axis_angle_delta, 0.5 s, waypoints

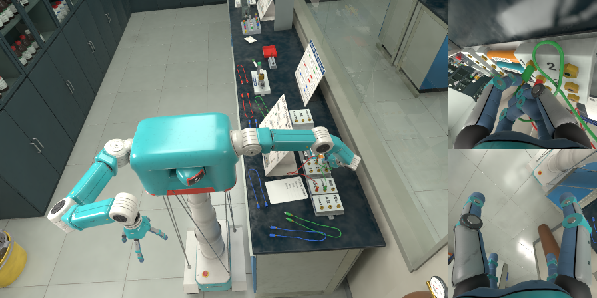R 400 -120 1290, 0 0 -100, 0 100 0, 126, tips 0 -73 123, 72 0 123, 0 72 123, -72 0 123. L -189 722 926, -68 -30 -67, 62 25 -74, 0, tips 0 -17 96, 10 0 123, 0 16 70, -7 0 123. Base. Camera 849 227 2226, -67 -5 -74, 3 100 -8

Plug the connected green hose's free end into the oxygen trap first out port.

right position: 0.0 -0.1 0.1; thumb: 0.0 0.0 0.0
left position: 0.1 0.0 0.0; rotation: -0.77 -0.10 0.63 0.1; thumb: 0.0 -0.7 -1.1; index: 0.9 0.0 0.0; middle: 0.0 0.1 0.9; ring: -1.1 0.0 0.0
base: 0.0 0.0 0.0
